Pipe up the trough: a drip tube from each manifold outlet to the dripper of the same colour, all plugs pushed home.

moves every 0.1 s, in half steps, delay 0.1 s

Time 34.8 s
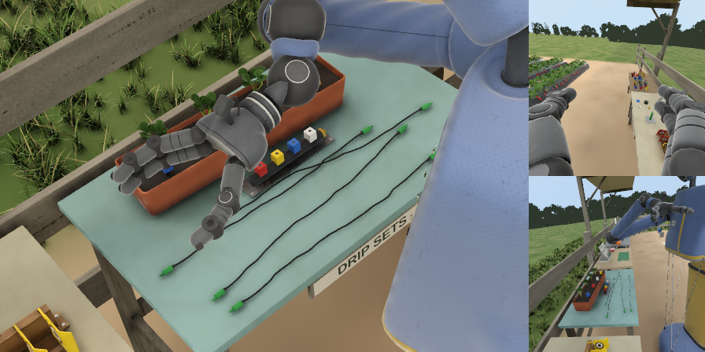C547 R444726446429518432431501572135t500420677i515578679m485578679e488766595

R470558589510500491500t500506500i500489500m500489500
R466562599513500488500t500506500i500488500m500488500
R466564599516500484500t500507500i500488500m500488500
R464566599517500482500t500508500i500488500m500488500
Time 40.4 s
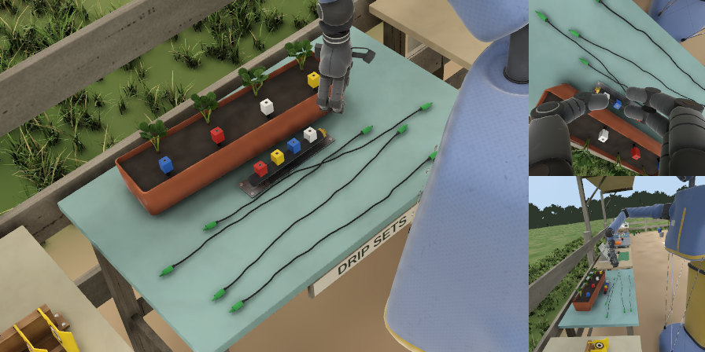C547 R513853628498600500459500409024t500476659i515522660m485523661e607718650

R559530542500586500500e558522492
R560532544500586500500
R563532545500586500500
R563532545500584500500
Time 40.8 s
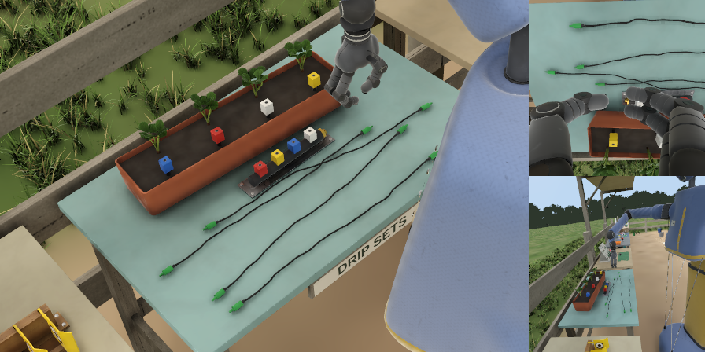C547 R525860638499600501413500450024t500476659i515522660m485523661e620723649

R563534547500584500500e555520489
R568536550500586500500e553514487
R571538553502586499500
R574540556502584499500
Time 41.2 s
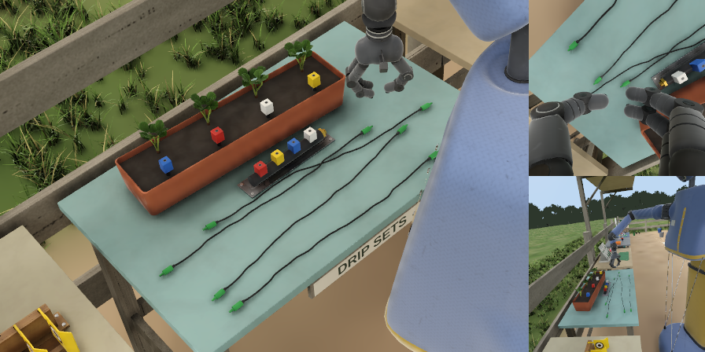C547 R539868649500600501400500510024t500476659i515522660m485523661e631727646

R581546558500584500500
R579556557501582502500
R571570551501576502500
R549576537502556499500e494516502
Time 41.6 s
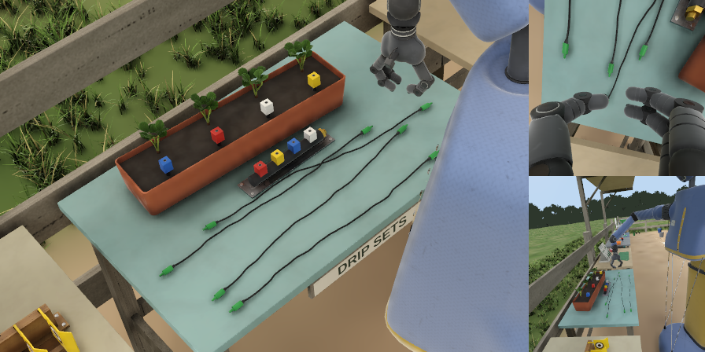C547 R555879661501600501423500564024t500476659i515522660m485523661e642732643

R528574521502536499500e473518508
R511556507502518499500
R506538500503508501500
R501518497
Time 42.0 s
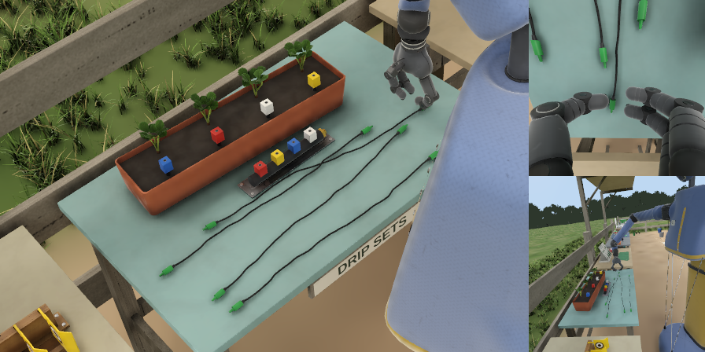C547 R560894666502600500441501581024t500476659i515522660m485523661e639735644

hold
R501496497500500500500
hold
hold
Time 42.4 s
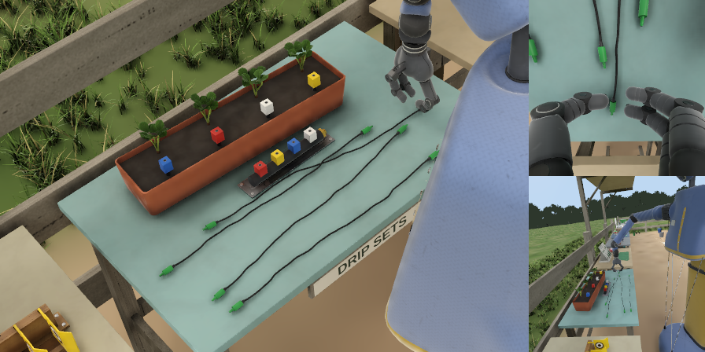C547 R561895666501600501441500581024t500476659i515522660m485523661e639736644

R501500497
R504502499e502512499
R506504498e505518496
R506504500e505518496
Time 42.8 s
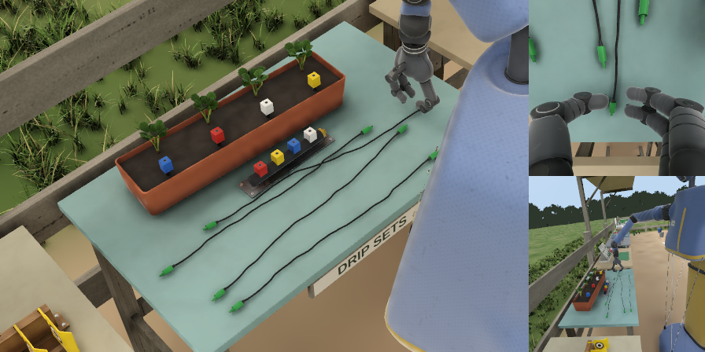C547 R561896666501600501441500581024t500476659i515522660m485523661e639737644

R506506500
R506510498
R506504498
R506506498
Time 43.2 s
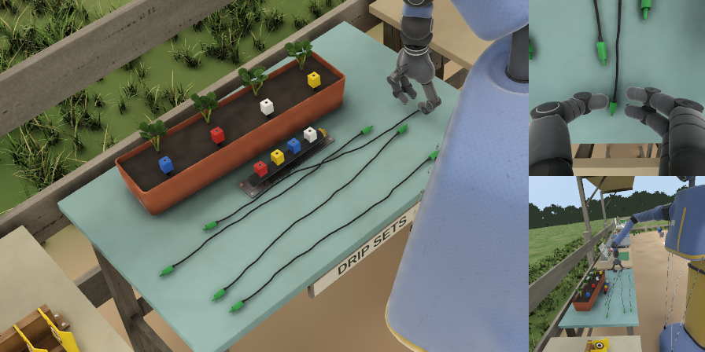C547 R562898666501600501441500581024t500476659i515522660m485523661e640739643

R506506498
R506504500
R506504500
R506506500
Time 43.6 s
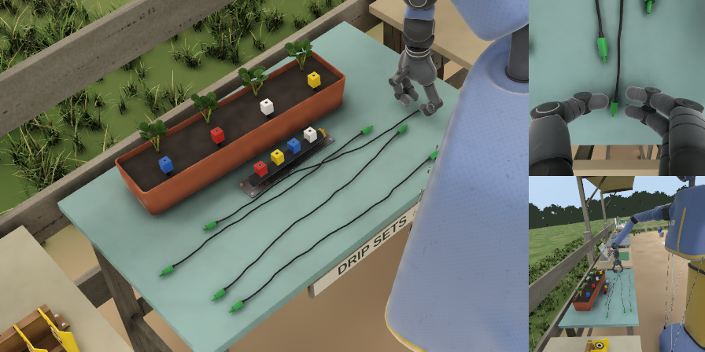C547 R563900667501600501441500581024t500476659i515522660m485523661e640739643

R506506500
R506506500
R506506498
R506506498
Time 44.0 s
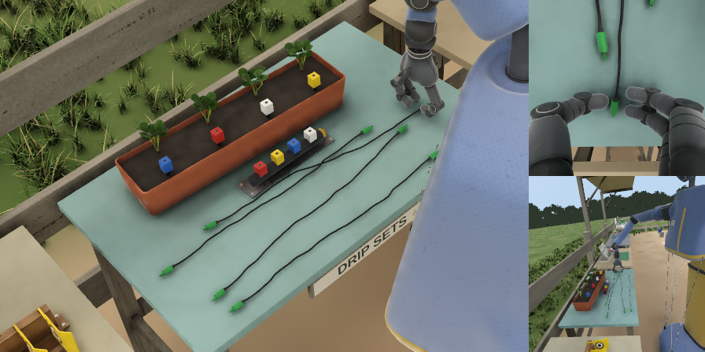C547 R564902667501600501441500581024t500476659i515522660m485523661e640740643

R506504498
R504504499
R504504501
R506506500
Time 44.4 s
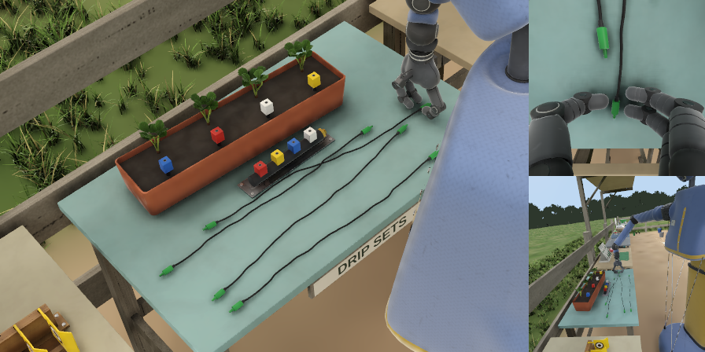C547 R565904668501600501441500581024t500476659i515522660m485523661e639741643

R506506500
R506506500
R507506502
R507506502
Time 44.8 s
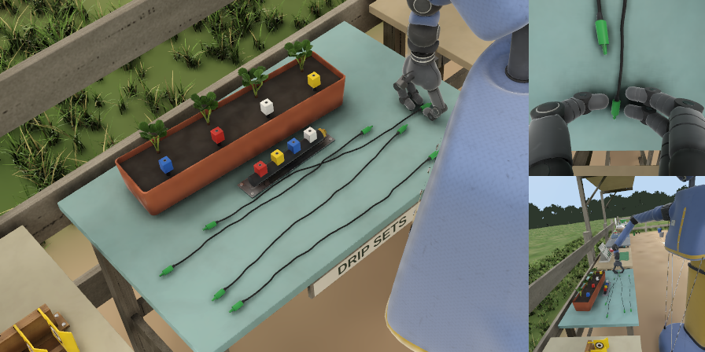C547 R566906668501600501441500581024t500476659i515522660m485523661e639741643

R501496497i500501500
hold
R499496496
hold
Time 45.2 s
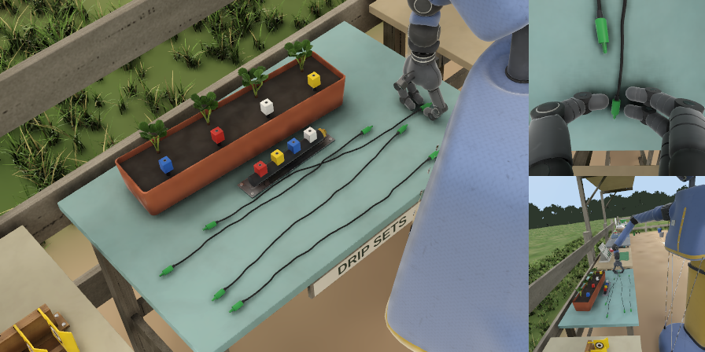C547 R567906668501600501441500581024t500476659i515522660m485522660e639741643

hold
hold
R501494496
R499494496
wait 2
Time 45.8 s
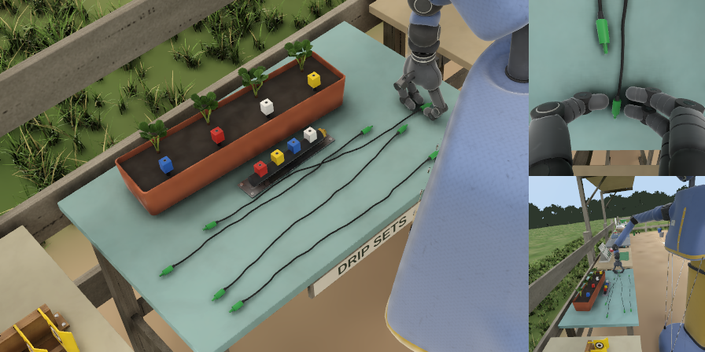C547 R567905668501600501441500581024t500476659i515523660m485522661e639741643

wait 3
R501494496
R500494494
hold
hold
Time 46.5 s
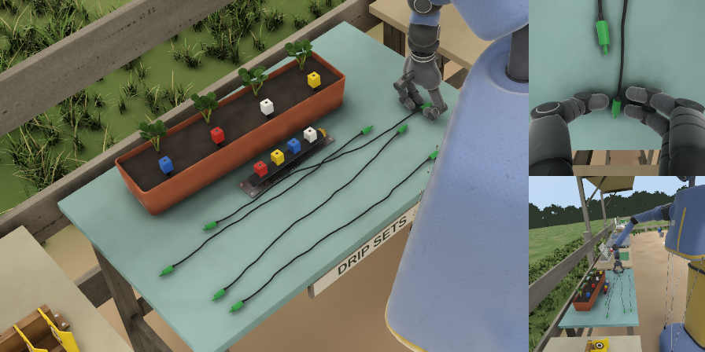C547 R566905668501600501441500581024t500476659i515523660m485522661e640741643

hold
Rt500505500i500495500m500494500
hold
Ri500495500m500494499
R501496497t500503500i500495500m500494499
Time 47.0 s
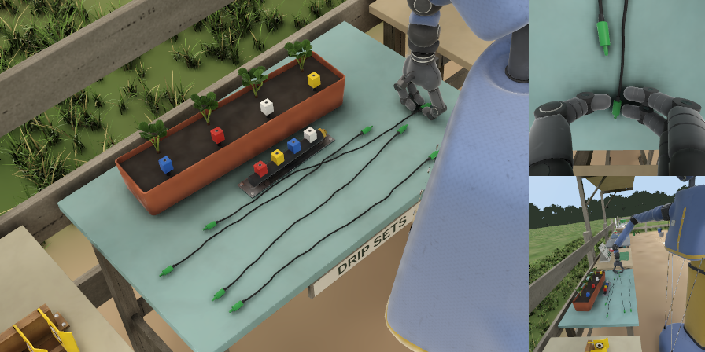C547 R566905668501600501441500581015t500480659i515519660m485518661e639741643

Rt500503500i500495500m500495500
Rt500503500i500495500m500495500
Rt500504500i500495500m500495500
Rt500504500i500495500m500499500
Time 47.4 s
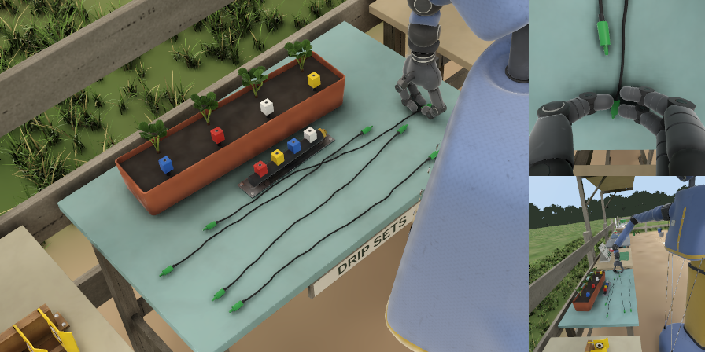C547 R566905668501600501441500581007t500484659i515513660m485512660e640741643

R501500497t500499500i500495500
R501502497i500494499
R499504498i500494499
Ri500494500
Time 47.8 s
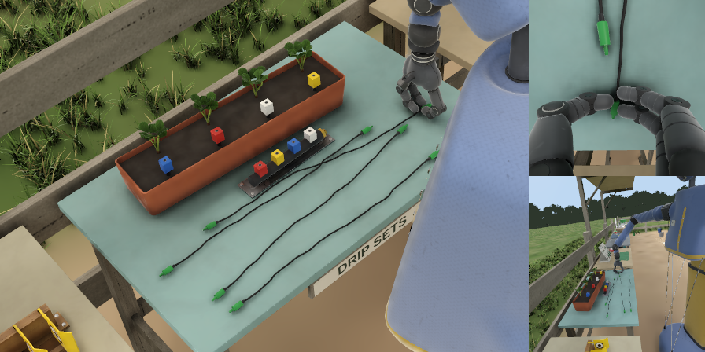C547 R566905668501600501441500581005t500483659i515509660m485512660e639741643

R501502497t500501500i500498500
Rt500505498i500498498m500497499
R501502497t500506498i500498498
R501504497m500496498
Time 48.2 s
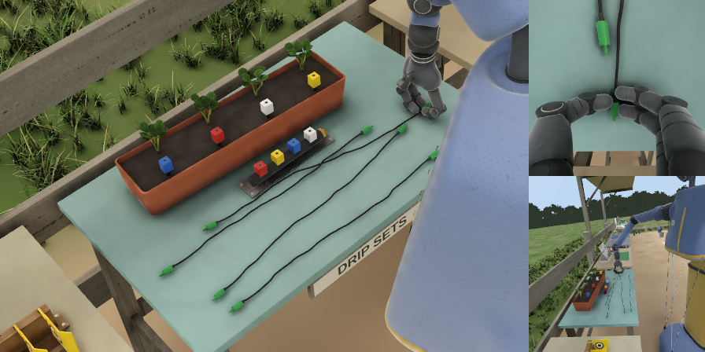C547 R566906668501600501441500581004t500483659i515507660m485512660e639742643

Rt500506498m500495498
Rt500506497i500497498
Rt500507497i500496498
Rm500494498
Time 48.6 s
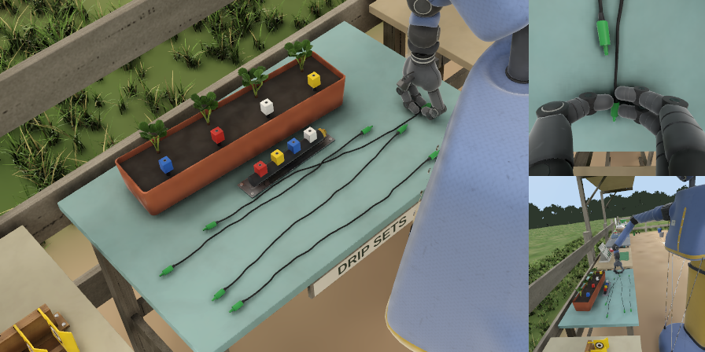C547 R566906668501600501441500581003t500484658i515506659m485512660e639742643

hold
hold
R501492497t500508497i500495498m500493497
R501478497
R501452497499502503500
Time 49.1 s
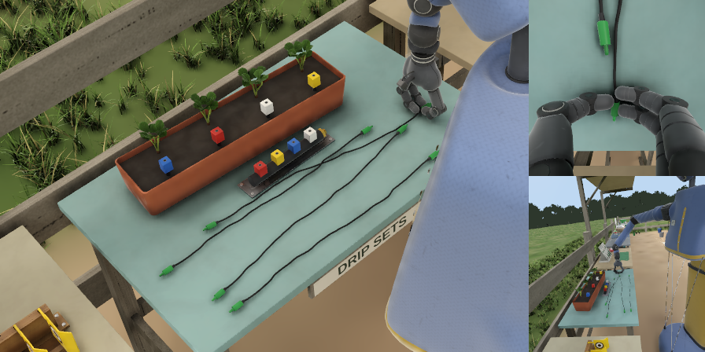C547 R566905668501600501441500581003t500484658i515507660m485512661e639742643

R501426497495504506500
R501398497492508513500
R498382494488512521500
R479388479484516528500
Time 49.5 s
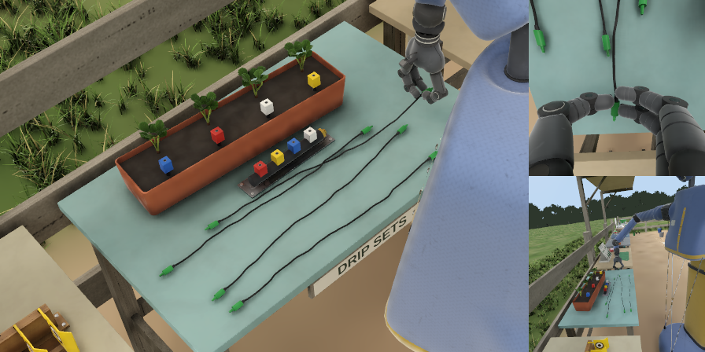C547 R566889668495600497445500583003t500484659i515507660m485512661e650737639

R451402463481518533500
R422436445479520538500
R404466434477522541500
R395484426478524545500
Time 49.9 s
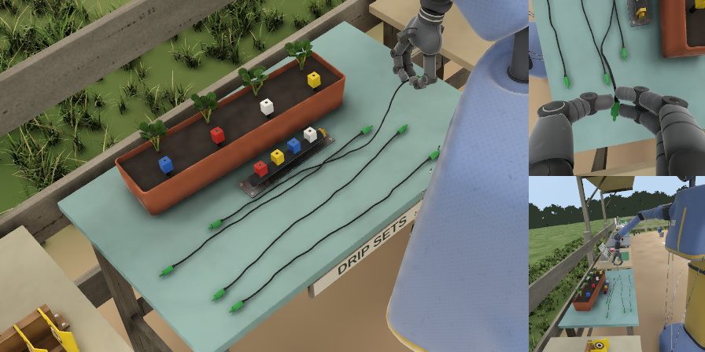C547 R554872659470595487457499590003t500484659i515507660m485512661e664732632

R394484424482526550500
R400484423485526553500
R400484423486526555500
R402488424488524554500
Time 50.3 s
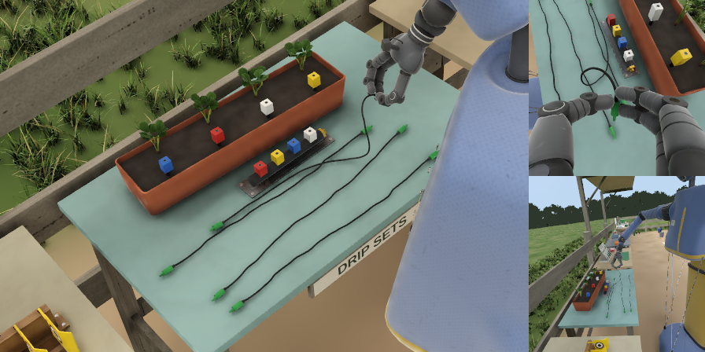C547 R532869644439578485474499597003t500484659i515507660m485512661e667733630

R401488425492524553500e459530523
R406490429495524550500e441536531
R404488430497524549500
R407490427496524547500
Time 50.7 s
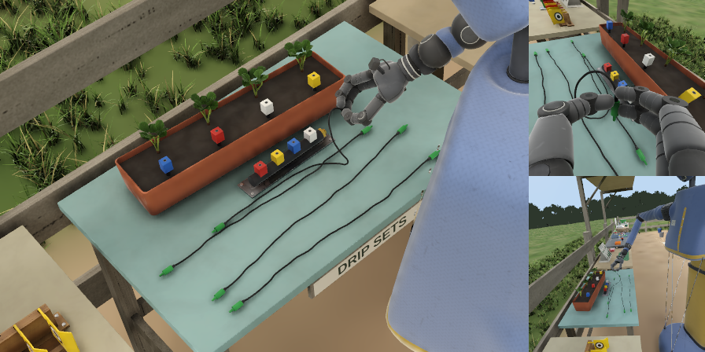C547 R513866632417555492489499599003t500484659i515507660m485512661e660738634

R405492425498522547500
R402500437501520544500e372612528
R400510448504520539500e363626516
R399524467505518534500e366632501
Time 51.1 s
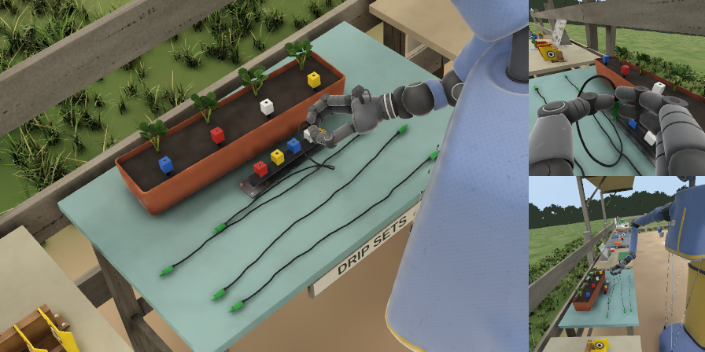C547 R493865619404528504504499600003t500484659i515507660m485512661e639755641

R402540487504518532500e374634486
R406550502504514526500e383624476
R420550505502510518500e404600474
R439540507502508512500e431572476
